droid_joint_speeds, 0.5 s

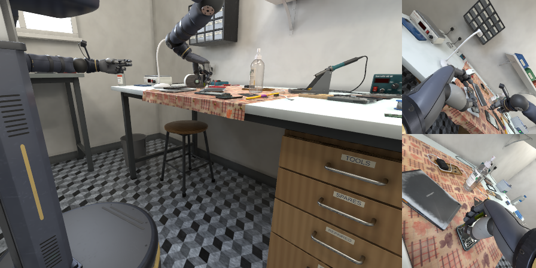R joints 68 19 -95 81 33 -103 126, 585 -163 818, 8 -14 -99, 49 -86 16, 4, tips 15 38 124, 24 58 125, 6 55 124, -10 40 64, -21 39 58. L joints -17 27 7 103 120 -36 -3, 470 230 905, 29 -96 0, -96 -29 0, 35, tips 15 -22 124, 24 -72 125, 6 -72 125, -10 -40 66, -22 -39 59. Torso joints 703. Base. Camera -283 -670 856, 82 49 -29, 52 -86 0

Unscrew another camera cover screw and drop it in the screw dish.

[0.00, 0.02, -0.01, 0.03, -0.02, 0.05, -0.03, 1.00, 0.000, 0.008, -0.004, -0.002, -0.008, -0.002, -0.001, -0.005, -0.001, 0.000, 0.001, -0.008, 0.001, 0.002, -0.004, 0.00, 0.00, 0.00, 0.00, 0.00, 0.00, 0.00, 0.64, 0.000, 0.000, 0.000, 0.000, 0.000, 0.000, 0.000, 0.000, 0.000, 0.000, 0.000, 0.000, 0.000, 0.000, 0.000, 0.000, 0.000, 0.000, 0.000]
